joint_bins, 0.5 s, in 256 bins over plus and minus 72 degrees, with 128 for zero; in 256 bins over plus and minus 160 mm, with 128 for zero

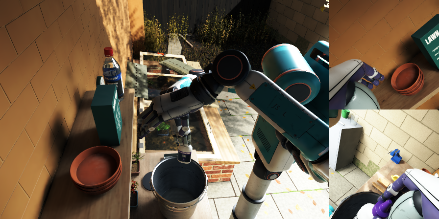R joints 71 48 -66 111 111 -79 -35, 378 -82 470, -17 -3 -98, -16 99 0, 22, tips 15 27 122, 21 65 123, 4 65 122, -12 59 119, -28 61 108. L joints 148 48 -109 97 95 -77 47, 507 211 828, 21 0 -98, -98 0 -21, 89, tips 15 5 122, 21 -99 120, 4 -100 123, -12 -100 120, -28 -99 100. Torso joints 737. Camera 533 610 1205, -6 -78 -62, -100 9 0

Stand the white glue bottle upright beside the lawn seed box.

141 133 135 128 125 131 164 20 128 128 128 128 128 128 128 128 128 128 128 128 128 128 128 128 128 128 128 128 128 128 245 128 128 128 128 128 128 128 128 128 128 128 128 128 128 128 128
